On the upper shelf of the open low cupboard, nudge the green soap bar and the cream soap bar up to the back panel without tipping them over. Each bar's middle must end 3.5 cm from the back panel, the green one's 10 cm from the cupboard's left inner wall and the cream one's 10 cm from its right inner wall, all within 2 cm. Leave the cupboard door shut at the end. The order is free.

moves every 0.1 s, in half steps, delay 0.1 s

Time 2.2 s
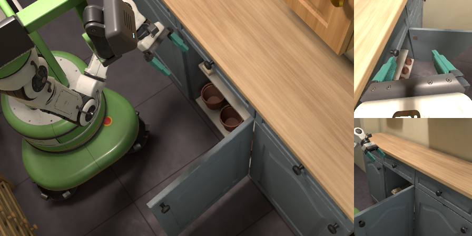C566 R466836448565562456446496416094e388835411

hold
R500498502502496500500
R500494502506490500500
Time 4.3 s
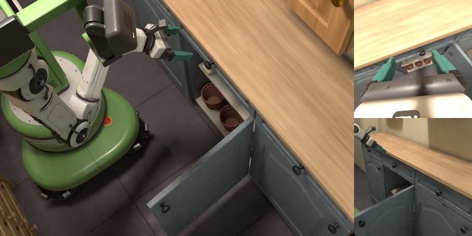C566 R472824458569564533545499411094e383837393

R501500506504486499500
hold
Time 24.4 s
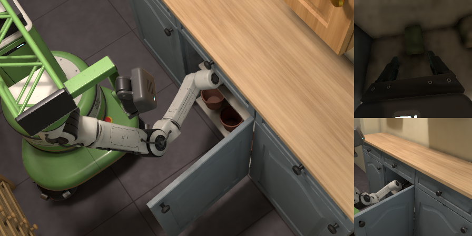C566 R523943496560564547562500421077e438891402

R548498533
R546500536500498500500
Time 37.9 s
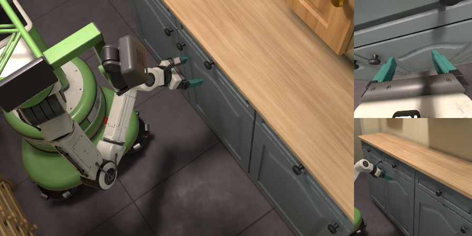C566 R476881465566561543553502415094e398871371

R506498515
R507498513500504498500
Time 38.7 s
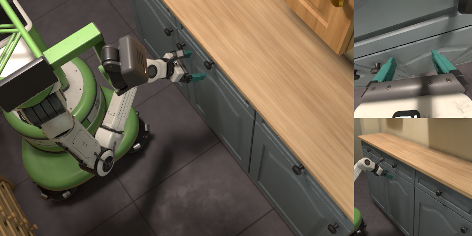C566 R479880471569561539548502412094e395873383

Re489502515
hold
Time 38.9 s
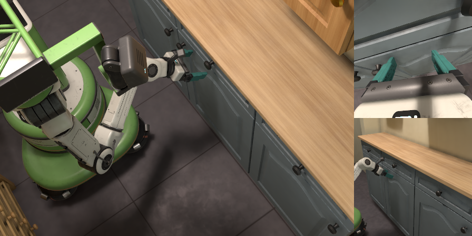C566 R479880471570560538547501412093e393874384

hold
R483498488
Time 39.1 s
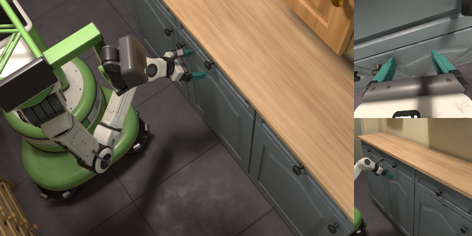C566 R479880471570560538547501412093e393873384

R460496473
R442492451
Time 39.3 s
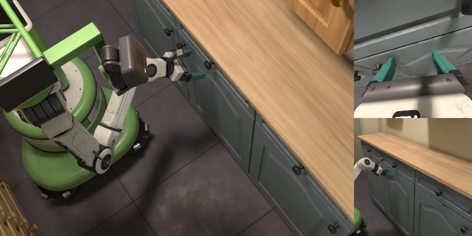C566 R477880469570560538547501412094e396872377

R432492441e538464387
R440492443e533462403
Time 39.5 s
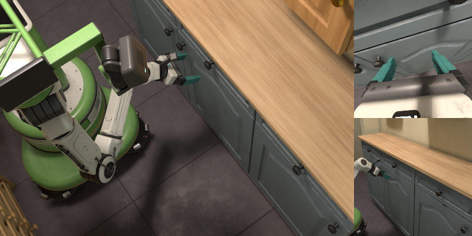C566 R470879464570560538547501412094e400869365

R458494457e528466429
R478496477e517480463
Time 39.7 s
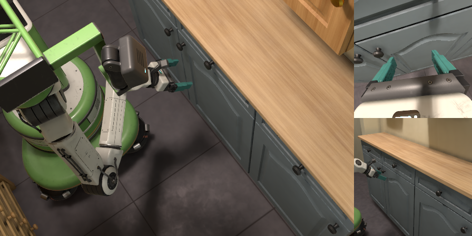C566 R464878459570560538547501412094e403865357

R492498492500500502500
hold
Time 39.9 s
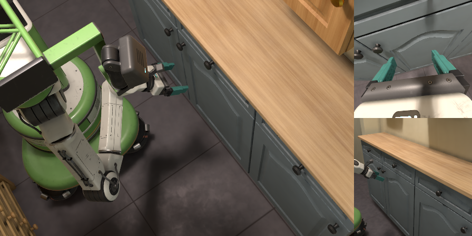C566 R462878457570560538547501412094e404864355

hold
hold
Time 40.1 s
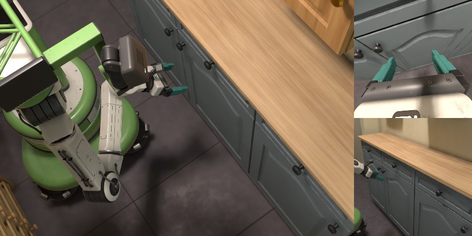C566 R462878457570561538547502412094e404864355

hold
hold
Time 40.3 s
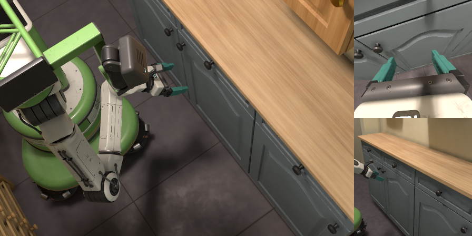C566 R463878457570561538547502412094e404864355

hold
hold
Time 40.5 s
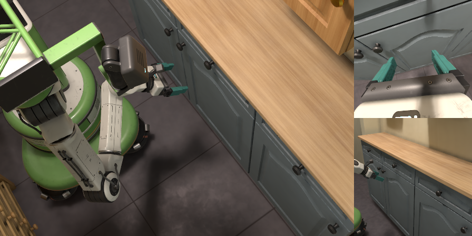C566 R463878457570561538547502412094e404864355

hold
hold
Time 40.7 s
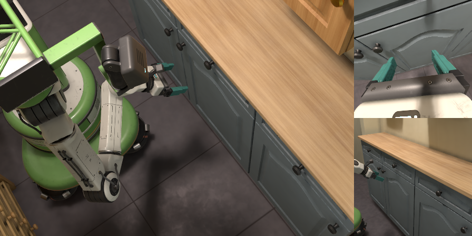C566 R463878457570561538547502412094e404864355

hold
hold
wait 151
done
